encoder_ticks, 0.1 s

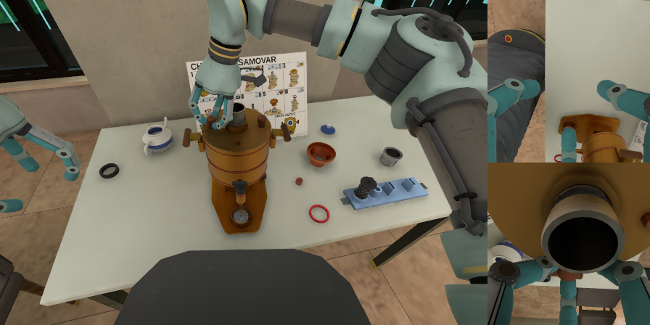R joints 103 8 -88 74 -104 100 56, 534 69 254, 0 26 -97, -95 31 8, 18, tips 0 -17 146, 15 8 146, -15 8 146. L joints 123 67 -88 129 -109 134 63, 314 309 309, 0 0 -100, 70 72 0, 68, tips 0 42 146, 36 -21 146, -36 -21 147. Torso joints 257. Base. Camera 104 1 571, 67 -1 -74, -2 -100 0
3222,2136,1042,2893,870,3180,2680,18,0,-17,146,15,8,146,-15,8,146,3447,2806,1048,3520,812,3573,2769,68,0,42,146,36,-21,146,-36,-21,147,257,0,0,2048

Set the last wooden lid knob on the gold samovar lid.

3222,2135,1042,2892,870,3180,2679,5,0,-18,146,16,8,146,-16,8,146,3447,2806,1047,3520,812,3573,2768,68,0,41,146,37,-21,146,-37,-21,147,257,0,0,2048
